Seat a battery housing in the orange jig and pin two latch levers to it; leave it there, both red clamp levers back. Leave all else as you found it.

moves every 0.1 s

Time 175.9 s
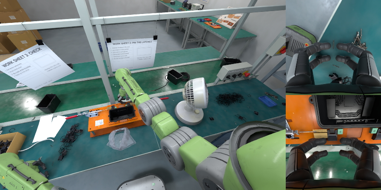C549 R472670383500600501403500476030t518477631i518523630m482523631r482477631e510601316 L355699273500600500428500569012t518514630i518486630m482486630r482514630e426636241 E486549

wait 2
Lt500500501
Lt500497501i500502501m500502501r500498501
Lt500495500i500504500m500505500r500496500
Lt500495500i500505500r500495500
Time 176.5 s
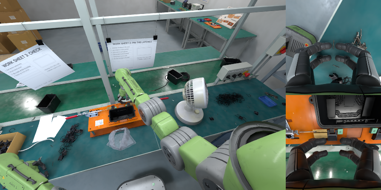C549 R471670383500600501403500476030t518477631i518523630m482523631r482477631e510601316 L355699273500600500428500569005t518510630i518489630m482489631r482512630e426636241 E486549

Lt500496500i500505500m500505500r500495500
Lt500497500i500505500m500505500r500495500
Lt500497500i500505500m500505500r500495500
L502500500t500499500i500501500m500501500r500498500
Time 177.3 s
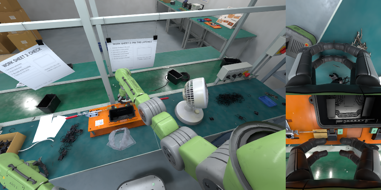C549 R471670383500600501403500476030t518477631i518523630m482523631r482477631e510601316 L356699273500600500428500569000t518507630i518494630m482494630r482506630e426636241 E486549

L501499499
L501498499
L500495500
L500492500
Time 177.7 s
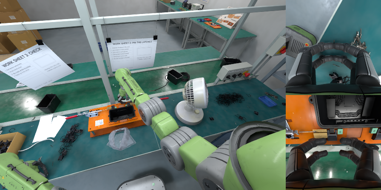C549 R472670383500600501403500476030t518477631i518523630m482523631r482477631e510601316 L356698273500600500428500569000t518507630i518495631m482494630r482506630e426636241 E486549

L501489499
L501485499
L501481500
L501479500
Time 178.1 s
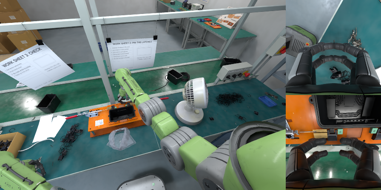C549 R472670383500600501403500476030t518477631i518523630m482523631r482477631e510601316 L356693273500600500428500569000t518507630i518495631m482494630r482506630e426634241 E486549

L501486500
hold
hold
hold
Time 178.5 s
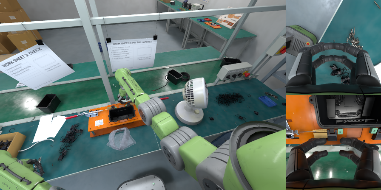C549 R471670383500600501403500476030t518477631i518523630m482523631r482477631e510601316 L356690273500600500428500569000t518507630i518495631m482494630r482506630e426633241 E486549

R502488497t500495500i500506500m500506500r500494500 L501482499
R504477495500501501500t500490502i500511503m500511503r500489503 L503465501
R509474492502507503500t500489505i500512505m500512505r500488505e510506488 L510456506500501500500e498490502
R515478487505513505500 L519455512500503499500
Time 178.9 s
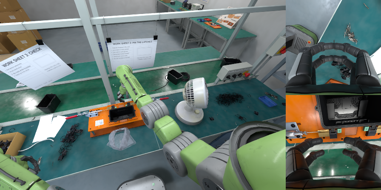C549 R474661381497600503402498483052t518466634i518534634m482534635r482466635e513602313 L358675275500600500428500570000t518507630i518495631m482494630r482506630e426630242 E486549

R519484483507518507500 L527459520500504499500
R522489481508521508500i500501501 L533466525500505499500
R523492481508522508500 L536470527500505499500
R523492481507523509500 L537471529500505499500
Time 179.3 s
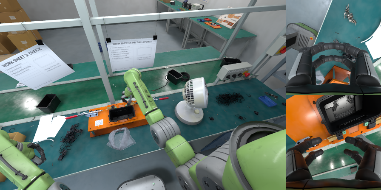C549 R482656374489598518402486512055t518465636i518536636m482536636r482464636e522612298 L371661286500600500434500575000t518507630i518495631m482494630r482506630e431623243 E486549

R524493483507523509500t500499500e513510481 L537474531500505499500e513475504
R525494486508523508500e520518467 L538478532500505499500e510479505
R526495488509522509500e520517466 L540484533500505499500e505491504
R526497491509522509500 L542491533500505499500
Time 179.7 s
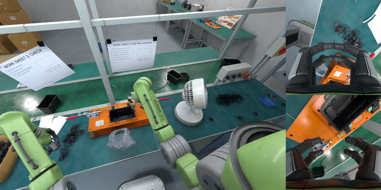C549 R492655369485593534414470541056t518464636i518536636m482536636r482464636e532621282 L388654300500600500439500579000t518507630i518495631m482494630r482506630e436617245 E486549

R525496497509523508500 L542494533500505500500
R523497501508523508500 L543498532500505499500
R522497509508522508500 L544499532501505499500
R521498516509522508500 L544499531501505499500
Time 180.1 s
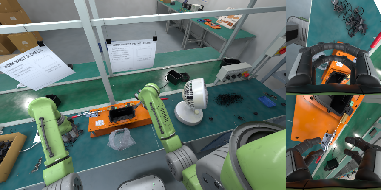C549 R502653372488586550437454562056t518464636i518536636m482536636r482464636e537625273 L406653315500600500445500584000t518507630i518495631m482494630r482506630e439615249 E486549

R520498520509522508500 L544499531501505499500
R521498521509522508500 L543499532500505499500e506499517
R522498519509522508500e501505500 L543499533500505499500e506500522
R523498516509522508500e503504497 L542499533501505500500e507496523
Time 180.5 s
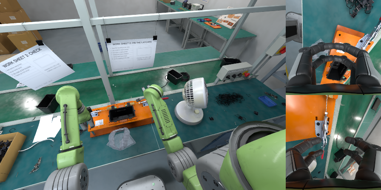C549 R511652381497577563466440572056t518464636i518536636m482536636r482464636e538627272 L425652329500600499452501588000t518507630i518495631m482494630r482506630e442613256 E486549

R524498512509522509500e503504495 L542499532501505500500e509494523
R524499509509522508500e502503496 L542501531501505499500e509497525
R524500506510522508500 L542502532501505499500
R524501503509522508500 L542503533501505499500
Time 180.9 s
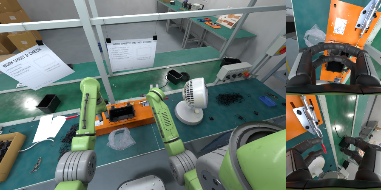C549 R522651385510569572499428569056t518464636i518536636m482536636r482464636e540628270 L443653343500600499459501591000t518507630i518495631m482494630r482506630e446611268 E486549

R525504501508520507500 L542503533501505500500
R527506501507516505500 L541504533502505500500
R531512501504509503500 L541505532502505499500
R534517499 L541505532501506499500
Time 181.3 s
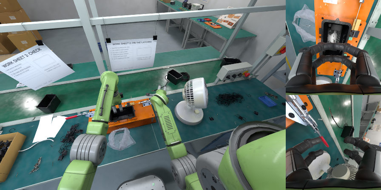C549 R535655386520564574517424562056t518464636i518536636m482536636r482464636e541630267 L461655357500600499466501594000t518507630i518495631m482494630r482506630e453608281 E486549

R532518490 L541507532501505500500
R528519482 L541509532502505500500
R525523487 L540512532502505499500
R524526498 L536515530502505499500
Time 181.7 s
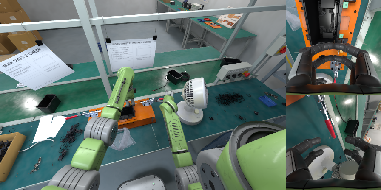C549 R546663381519564574517424562056t518464636i518536636m482536636r482464636e544633259 L477659369500600498472502596000t518507630i518495631m482494630r482506630e462603295 E486549

R520523504 L524521523
R514518505 L511524514
R507508502 L502516505502501500500
L499505500
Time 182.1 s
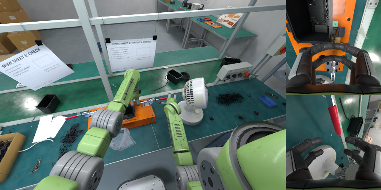C549 R552672383520564574516424562056t518464636i518536636m482536636r482464636e544634259 L484668376500600498475501597000t518507630i518495631m482494630r482506630e466600301 E486549

hold
hold
hold
hold
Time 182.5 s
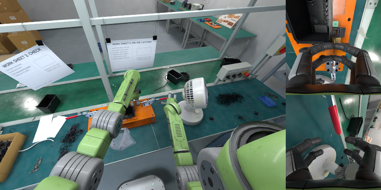C549 R553671383520564574516423562056t518464636i518536636m482536636r482464636e544635259 L484668376500600500476500597000t518507630i518495631m482494630r482506630e466601301 E486549

R498500500 L498500500
R497500500 L497500499
hold
hold
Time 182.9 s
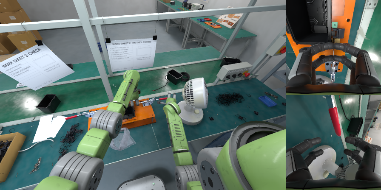C549 R552672383520564574516423562056t518464636i518536636m482536636r482464636e544635260 L484668376500600500476500597000t518507630i518495631m482494630r482506630e466601301 E486549

hold
L499502498500501499500
L500504498
L499504498500501500500
L499502498
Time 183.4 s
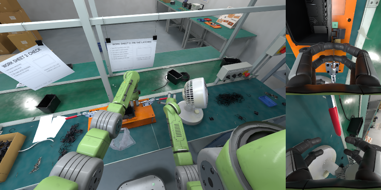C549 R552672383520564574516423562056t518464636i518536636m482536636r482464636e544635260 L484670376500600499477501597000t518507630i518495631m482494630r482506630e466601301 E486549

hold
L500499499
hold
hold
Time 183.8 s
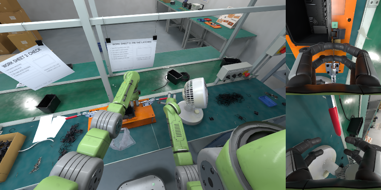C549 R552672383520564574516423562056t518464636i518536636m482536636r482464636e544635259 L484670376500600500477500597000t518507630i518495631m482494630r482506630e466601301 E486549

hold
hold
L499498498
L499498497
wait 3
Lt500498499i500503498m500503498r500497498
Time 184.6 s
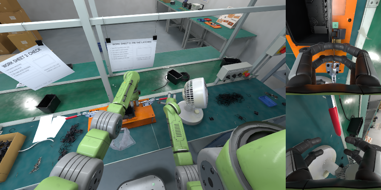C549 R552672383520564574516423562056t518464636i518536636m482536636r482464636e544635260 L484670376500600500477500597000t518507630i518495631m482494630r482506630e466602301 E486549

Lt500500501i500501500m500501500r500499500
Lt500501500i500499500m500499500r500501500
Lt500502500i500498500m500498500r500502500
Lt500503500i500497500m500498500r500502500
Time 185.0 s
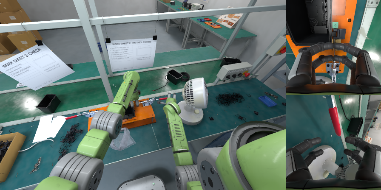C549 R552672383520564574516423562056t518464636i518536636m482536636r482464636e544635260 L484670376500600500477500597000t518508631i518494631m482492631r482508631e466602301 E486549

Lt500507500i500492500m500493500r500506500
Lt500505500m500494500r500506500
hold
hold
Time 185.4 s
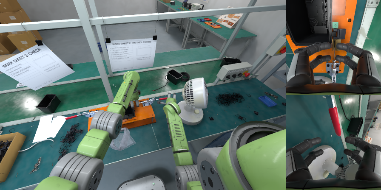C549 R552672383520564574516423562056t518464636i518536636m482536636r482464636e544635260 L484670376500600500477500597011t518514631i518486631m482486631r482514631e466602301 E486549

hold
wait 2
L497484495500499500500
L493471491500495500500
L488473487501484500500
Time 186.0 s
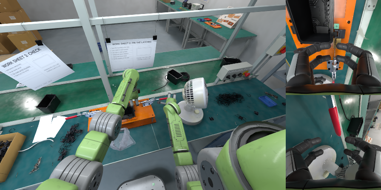C549 R552672383520564574516423562056t518464636i518536636m482536636r482464636e544635259 L483664374500600500474500597012t518514631i518486631m482486631r482514631e465601299 E486549

L482482483500472500500
L478488481499467500500
L477491480499466500500
L475493480499466500500
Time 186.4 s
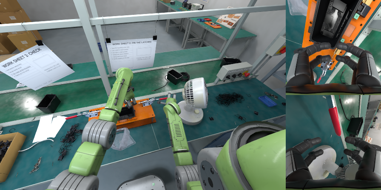C549 R552672383520564574516423562056t518464636i518536636m482536636r482464636e544635260 L474658367500600501435499576012t518514631i518486631m482486631r482514631e460603291 E486549

L474493480499466499500e487503482
Re500501501 L473493481499466500500e487502484
L473494482499466500500e488501486
Re500500501 L474496483499466500500e488499486
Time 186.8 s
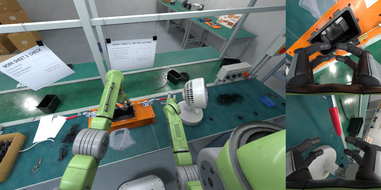C549 R552672383520564574516423562056t518464636i518536636m482536636r482464636e544635260 L463656360501600501406500534012t518514631i518486631m482486631r482514631e455605283 E486549

L474496484499466500500
L473497484499466500500
L473496485499467500500
L473496485499467500500
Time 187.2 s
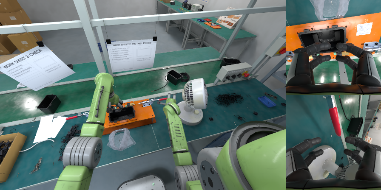C549 R552673383520564574516423562056t518464636i518536636m482536636r482464636e544636260 L454655354501600501400501490012t518514631i518486631m482486631r482514631e450605276 E486549

L472497485500467500500
L472497486500467500500
L472497486499467500500e491502490
Re500502501 L472497485499467500500e491508493
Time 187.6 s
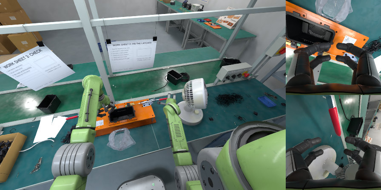C549 R552672383520564574516423562056t518464636i518536636m482536636r482464636e544636260 L440653348501600501421501439012t518514631i518486631m482486631r482514631e446603271 E486549

L472497485499466500500e491508492
Re500499501 L473497486499466501500e492506493
Re500498501 L473499485499467501500e492507493
L473499485500467500500e492506493
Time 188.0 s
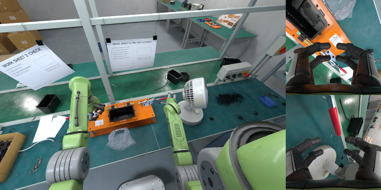C549 R552671383520564574516423562056t518464636i518536636m482536636r482464636e544635260 L428652342500600500461500408012t518514631i518486631m482486631r482514631e442606267 E486549

Re500500501 L472499486500467500500e492504493
Re500499501 L472499486500467500500e492504494
L473499486500466500500e492502493
Re500498501 L473500485499466500500e492503495
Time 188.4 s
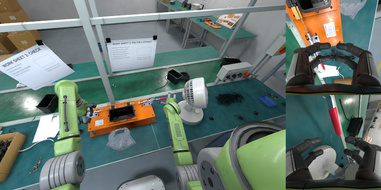C549 R552671384520564574516423562056t518464636i518536636m482536636r482464636e544634260 L416651336500600501510501401012t518514631i518486631m482486631r482514631e439607264 E486549

L472499485499467501500e492503496
L472499485500467501500e492501495
L473499485500467500500e492501495
L473500485500467500500e491500496
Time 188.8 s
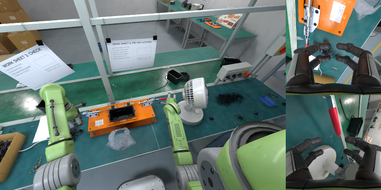C549 R552671384520564574516423562056t518464636i518536636m482536636r482464636e544634260 L404651330500600500557500418012t518514631i518486631m482486631r482514631e435608262 E486549

L473500486500467500500e491499497
L473499486500467501500e491500498
L473499485500467501500e491500498
L473499485500467500500e490497498
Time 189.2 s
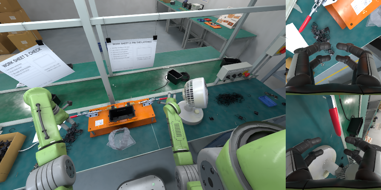C549 R552671383520564574516423562056t518464636i518536636m482536636r482464636e544634260 L392651324500600500590500456012t518514631i518486631m482486631r482514631e431608260 E486549

L473499485500467500500e490496498
L473500486500467501500e489500499
L473500486500466501500e489500500
L473499485500466500500e488497499
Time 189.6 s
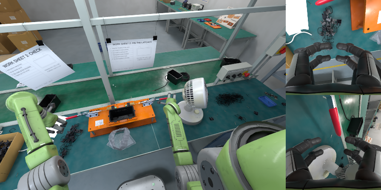C549 R552672384520564574516423562056t518464636i518536636m482536636r482464636e544634260 L381652319500600500600500498012t518514631i518486631m482486631r482514631e427607259 E486549

L473498485500467500500
L474500485500467501500
L474499487500467501500
L477499488500467501500
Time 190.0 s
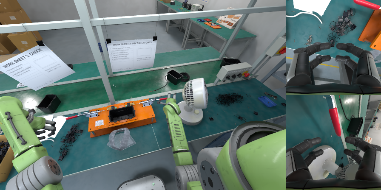C549 R552672384520564574516423562056t518464636i518536636m482536636r482464636e545634260 L368653312501600500585500553012t518514631i518486631m482486631r482514631e421605259 E486549

L479501488500468501500
Re500507501 L479511488500472501500e495497499
L479524489500477500500
L487538492500486500500
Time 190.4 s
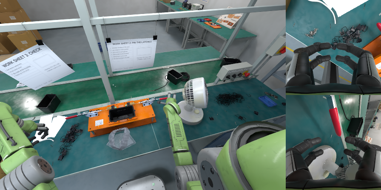C549 R552671384520564574516423562056t518464636i518536636m482536636r482464636e544635260 L358657307501600499555500584012t518514631i518486631m482486631r482514631e417602258 E486549

L495548497
L500554499
L502552500
L502544499
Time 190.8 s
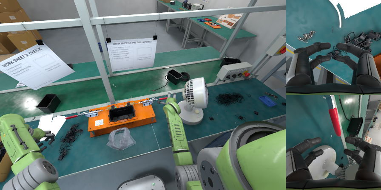C549 R552671384520564574516423562056t518464636i518536636m482536636r482464636e545635260 L357679307501600499551500586012t518514631i518486631m482486631r482514631e416612258 E486549

L502534499
L502518500
L502505500
hold
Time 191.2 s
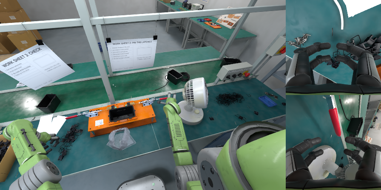C549 R552671383520564574516423562056t518464636i518536636m482536636r482464636e545635260 L357688307501600499551500586012t518514631i518486631m482486631r482514631e416615258 E486549

hold
hold
hold
L501500500
L502500500
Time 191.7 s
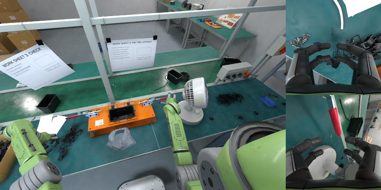C549 R552671384520564574516423562056t518464636i518536636m482536636r482464636e545635260 L357688307500600500551500586012t518514631i518486631m482486631r482514631e416615258 E486549

hold
hold
hold
L493509502500499500500
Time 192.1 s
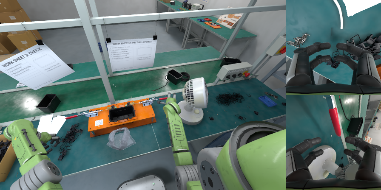C549 R552671384520564574516423562056t518464636i518536636m482536636r482464636e545635260 L357689307500600500551500586012t518514631i518486631m482486631r482514631e416616258 E486549

L486519504500497500500
L487522503
L492519501
R501499499 L497514500
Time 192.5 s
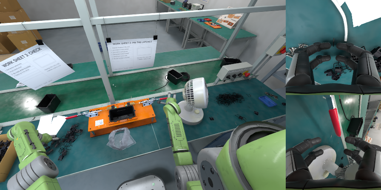C549 R552671383520564574516423562056t518464636i518536636m482536636r482464636e545635260 L353698308501600499549500587012t518514631i518486631m482486631r482514631e411617261 E486549

L499508499
L501503499
hold
L501501500
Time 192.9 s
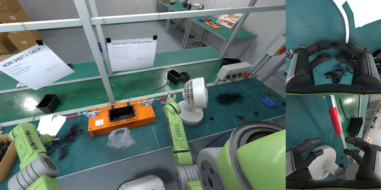C549 R552671384520564574516423562056t518464636i518536636m482536636r482464636e544635260 L352699308500600500549500587011t518514630i518486630m482486631r482514631e410617262 E486549

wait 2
Lt500497500i500502500m500503500r500497500
Lt500495500i500505500m500505500r500495500
Lt500495500
Lt500496500i500505500m500505500r500495500
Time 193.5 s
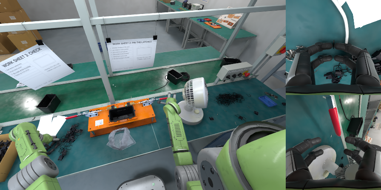C549 R552671384520564574516423562056t518464636i518536636m482536636r482464636e545635260 L352699309500600500549500587002t518508630i518491630m482491630r482509630e410617262 E486549

Lt500497500i500505500m500505500r500495500
Lt500497500m500505500r500495500
Lt500501500i500501500m500501500r500499500
L501501499500499500500t500498499i500504498m500505498r500496498
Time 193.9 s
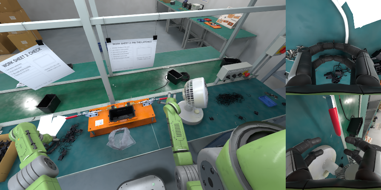C549 R552671384520564574516423562056t518464636i518536636m482536636r482464636e544635260 L352699309500600500549500587000t518507631i518493631m482493631r482507631e410617262 E486549

Lt500497498i500506497m500506497r500494497
hold
hold
L501499499
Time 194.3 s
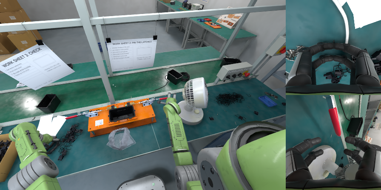C549 R552671384520564574516423562056t518464636i518536636m482536636r482464636e545635260 L352699309500600500549500587000t518507630i518494630m482494630r482506630e410617262 E486549

L501498499
L501496499
L501492499
L501489499
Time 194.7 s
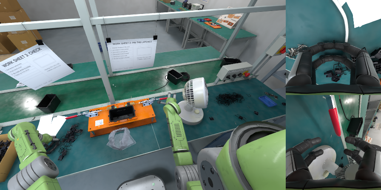C549 R552671383520564574516423562056t518464636i518536636m482536636r482464636e545635260 L352697308500600500549500587000t518506630i518494630m482494631r482506630e411617262 E486549

L500485500
L501482499
L501480499
L501486500
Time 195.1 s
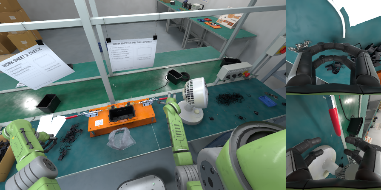C549 R552671383520564574516423562056t518464636i518536636m482536636r482464636e545635260 L352690308500600500549500587000t518506630i518494630m482494631r482506630e412615261 E486549

hold
L500499499
hold
hold
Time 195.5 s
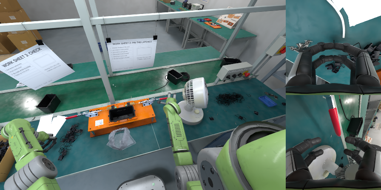C549 R552671383520564574516423562056t518464636i518536636m482536636r482464636e545635260 L352690308500600500549500587000t518506630i518494630m482494631r482506631e412614261 E486549

hold
L501482499
L501463500
L501451500
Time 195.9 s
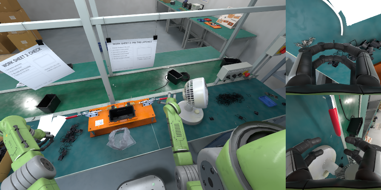C549 R552671383520564574516423562056t518464636i518536636m482536636r482464636e545635260 L352680308500600500548500587000t518506630i518494630m482494631r482506631e412611260 E486549

L502446500500501500500
L506444502500506500500
L511446505500512499500
L521457510499518499500
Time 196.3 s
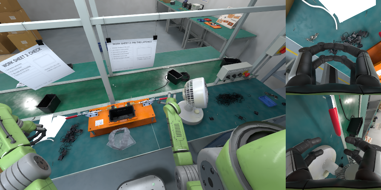C549 R552671384520564574516423562056t518464636i518536636m482536636r482464636e545635260 L355657310499600501559500581000t518506630i518494630m482494631r482506631e414602260 E486549

L530470516499524499500
L536486519499529499500
L538496521500533499500
L542501523500534499500
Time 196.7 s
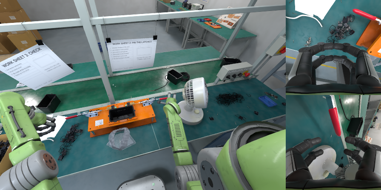C549 R552671383520564574516423562056t518464636i518536636m482536636r482464636e545635260 L370652319500600500588500548000t518506630i518494630m482494631r482506631e421599261 E486549

L546501525500534500500
L548502526500534500500
L548502526500534499500
L547502526500534499500
